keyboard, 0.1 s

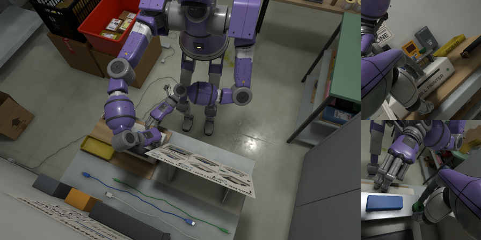R -181 977 386, 0 100 0, 82 0 57, 12, tips 15 28 125, 15 66 126, 7 45 63, -10 43 56. L -198 1034 496, -36 85 -38, 59 52 62, 60, tips 15 -9 124, 23 -85 126, 6 -85 125, -10 -40 66. Base. Camera 1086, -5 89 45, 100 6 0

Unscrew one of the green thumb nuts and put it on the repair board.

R> s1 e10 index 0 1 0 L> x15
